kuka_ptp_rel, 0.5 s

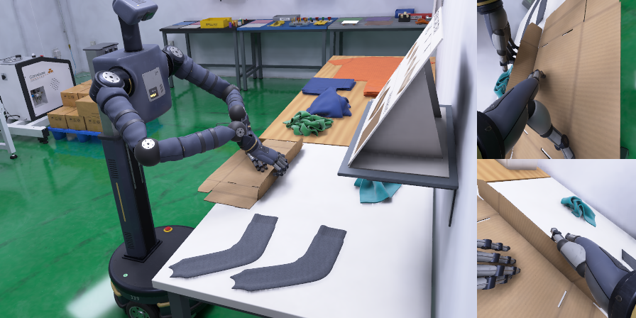R joints 55 30 -65 85 46 -57 42, 624 -78 838, -5 20 -98, 97 23 0, 0, tips 64 95 80, 23 81 104, 5 84 111, -14 78 106, -32 69 91. L joints 44 33 -68 106 34 -62 11, 503 62 792, 14 17 -97, -61 79 5, 96, tips 15 37 105, 15 -138 96, 4 -151 100, -16 -139 103, -39 -123 85. Torso joints 682. Base. Camera 1114 -1431 1575, -37 82 -42, 92 38 -8

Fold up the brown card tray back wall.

R: PTP_REL {A1 -0.26, A2 0.50, A3 0.07, A4 1.21, A5 -0.32, A6 -0.42, A7 0.62}
